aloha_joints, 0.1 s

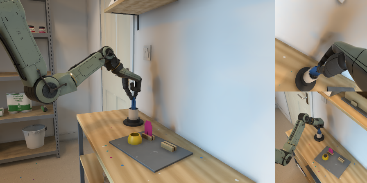R joints -18 15 102 -23 -80 32, 665 121 966, 10 -3 -99, 95 -30 10, 0, tips 19 48 148, 22 65 150, 8 54 76, -14 52 68. Torso joints 730. Camera 68 -763 1201, 57 80 -19, 82 -58 1
[-0.318, 0.261, 1.779, -0.410, -1.405, 0.555, 0.00, 0.019, 0.048, 0.148, 0.022, 0.065, 0.150, 0.008, 0.054, 0.076, -0.014, 0.052, 0.068, 0.730]

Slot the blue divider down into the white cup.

[-0.318, 0.241, 1.735, -0.415, -1.346, 0.581, 0.00, 0.022, 0.063, 0.143, 0.025, 0.050, 0.144, 0.008, 0.054, 0.076, -0.014, 0.052, 0.068, 0.730]
